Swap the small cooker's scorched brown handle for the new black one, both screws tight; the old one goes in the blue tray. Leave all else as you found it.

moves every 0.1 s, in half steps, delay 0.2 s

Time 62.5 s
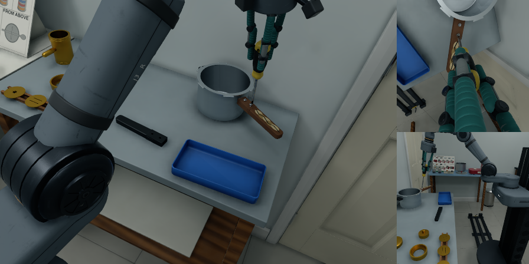C544 R548583400514597518508481598031e499521343

R497496501516612522500
R499494502516612522500
R497494505516612522500
R496496507516612522500
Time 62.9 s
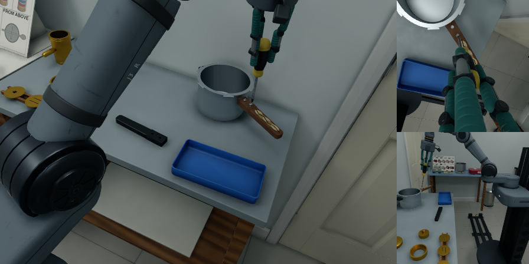C544 R548582400513597518577478560031e498522344

R496496507514612521500
R496496507514612521500
R496496507517612520500e489518517
R496498507517612520500e491518518
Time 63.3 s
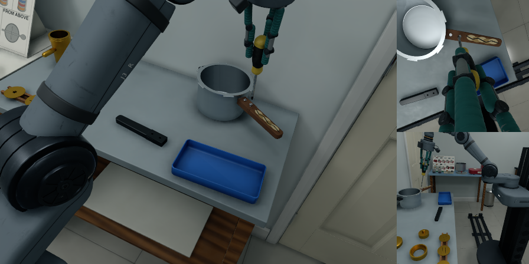C544 R547580401514597518597490480031e497524347

R495496506516612522500e495518513
R496498507516612522500
R497500505516612522500
R495498506516612522500
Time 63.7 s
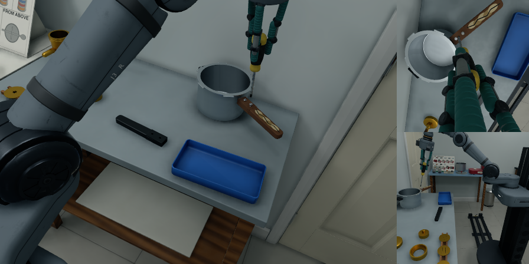C544 R546580403514597519549510414031e496528350

R496498507516612522500
R496500507514612521500e505528516
R496502507516612522500e507530517
R495502509516612522500
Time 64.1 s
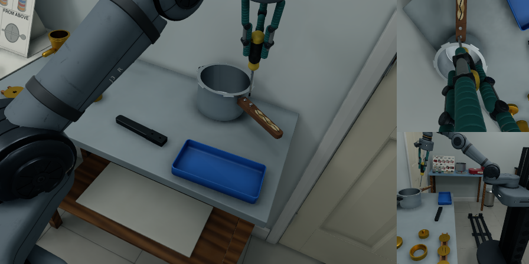C544 R546580404514597519467522408031e496532353

R495502506516612522500
R495504504516612522500e502512510
R495504504516612522500e496500503
R498504504514612521500
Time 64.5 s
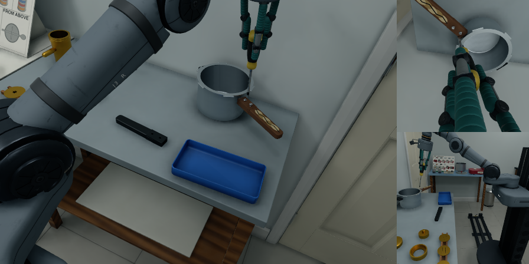C544 R545580406514597519408520467031e498537356

R500504500516612522500e503504504
R502504501516612522500e502502501
R500502500514606521500
R500502500510566512500e499504502
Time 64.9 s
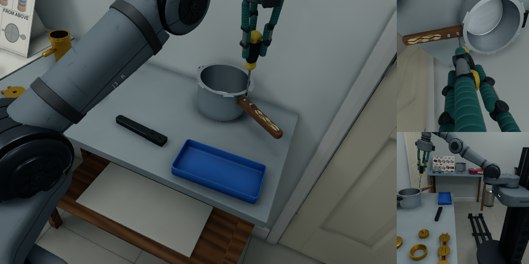C544 R544581406514597518413504548031e498539357

R501502498504524505500
hold
hold
R499506497500500500500
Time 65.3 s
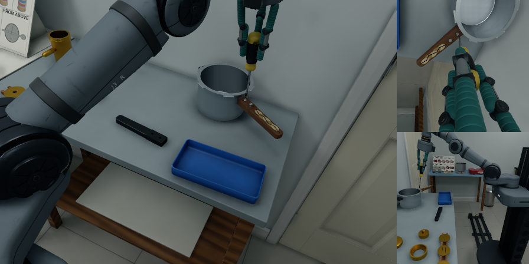C544 R544582406514597518439494579031e498539357

R496512494
R496514495
R497514496498494499500
R501512498493454492500
